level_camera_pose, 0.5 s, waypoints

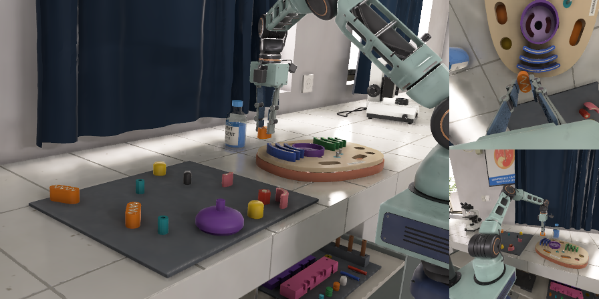R 134 274 1347, 1 100 0, 73 -1 -69, 27. Base. Camera 400, 1 25 97, 100 -5 0
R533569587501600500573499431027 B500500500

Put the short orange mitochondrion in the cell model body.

R555572614501600500564500423018
